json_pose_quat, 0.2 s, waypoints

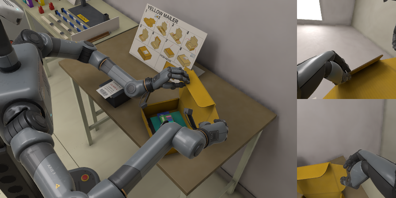R 667 -271 1054, 21 73 -65, 96 -27 2, 27, tips 17 25 124, 25 69 125, 6 68 125, -15 69 121. L 665 -44 1055, 93 -29 -23, -23 4 -97, 0, tips 17 -39 124, 24 -55 124, 6 -56 125, -13 -55 121. Base. Camera 278 -810 1833, 20 67 -72, 96 -29 0
{"right": {"position": [0.667, -0.271, 1.054], "rotation": [0.249, -0.720, -0.552, -0.340], "gripper": 0.027, "thumb": [0.017, 0.025, 0.124], "index": [0.025, 0.069, 0.125], "middle": [0.006, 0.068, 0.125], "ring": [-0.015, 0.069, 0.121]}, "left": {"position": [0.665, -0.044, 1.055], "rotation": [0.360, -0.475, 0.623, -0.506], "gripper": 0.000, "thumb": [0.017, -0.039, 0.124], "index": [0.024, -0.055, 0.124], "middle": [0.006, -0.056, 0.125], "ring": [-0.013, -0.055, 0.121]}, "base": [0.000, 0.000, 0.000]}

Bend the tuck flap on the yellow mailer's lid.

{"right": {"position": [0.668, -0.271, 1.053], "rotation": [0.250, -0.718, -0.556, -0.337], "thumb": [0.017, 0.024, 0.124]}, "left": {"position": [0.663, -0.044, 1.063], "rotation": [0.355, -0.480, 0.625, -0.503], "gripper": 0.001, "thumb": [0.017, -0.038, 0.124], "index": [0.024, -0.056, 0.124], "middle": [0.006, -0.056, 0.126], "ring": [-0.013, -0.056, 0.121]}}
